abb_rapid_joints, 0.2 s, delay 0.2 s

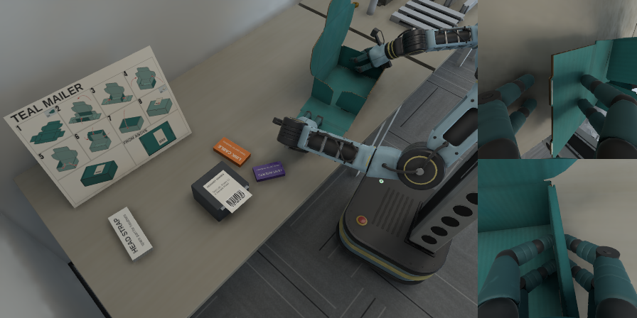R joints -11 25 -37 114 -23 -58 151, 433 -138 797, 72 -2 -69, -11 -99 -10, 3, tips 19 -9 127, 19 10 128, -19 12 129, -19 -7 126. L joints 6 33 -6 78 78 -86 85, 426 250 790, 1 -71 -71, 1 -71 71, 57, tips 19 37 131, 19 -37 131, -19 -37 131, -19 37 131. Torso joints 746. Base. Camera 221 946 1619, 33 -48 -81, -83 -56 -1
T_ROB_R: MoveAbsJ [-11.0,24.5,-36.9,114.1,-23.2,-58.4,151.2], vmax, fine, tool0;
T_ROB_R: g_MoveTo 3.0;
T_ROB_R: Set_thumb [19.0,-9.5,127.1];
T_ROB_R: Set_index [18.6,9.7,128.2];
T_ROB_R: Set_middle [-18.6,12.4,129.0];
T_ROB_R: Set_ring [-18.6,-6.5,126.0];
T_ROB_L: MoveAbsJ [6.3,32.5,-5.7,78.2,78.2,-85.7,84.6], vmax, fine, tool0;
T_ROB_L: g_MoveTo 57.0;
T_ROB_L: Set_thumb [18.9,36.7,131.0];
T_ROB_L: Set_index [18.6,-36.5,130.6];
T_ROB_L: Set_middle [-18.6,-36.6,130.9];
T_ROB_L: Set_ring [-18.6,36.8,130.8];
Set_torso [745.7];
Set_base [0.0,0.0,0.0];

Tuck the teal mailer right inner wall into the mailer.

T_ROB_R: MoveAbsJ [-10.1,21.8,-38.8,111.9,-28.3,-61.4,150.4], vmax, fine, tool0;
T_ROB_R: g_MoveTo 0.0;
T_ROB_R: Set_thumb [19.2,1.2,122.6];
T_ROB_R: Set_index [18.6,-16.6,110.4];
T_ROB_R: Set_middle [-18.6,-16.9,109.3];
T_ROB_R: Set_ring [-18.6,15.2,111.3];
T_ROB_L: MoveAbsJ [2.9,32.7,-5.1,85.2,78.0,-85.4,88.9], vmax, fine, tool0;
T_ROB_L: g_MoveTo 57.4;
T_ROB_L: Set_thumb [18.9,36.0,131.0];
T_ROB_L: Set_index [18.6,-36.6,130.6];
T_ROB_L: Set_middle [-18.6,-36.8,130.9];
T_ROB_L: Set_ring [-18.6,36.6,130.9];
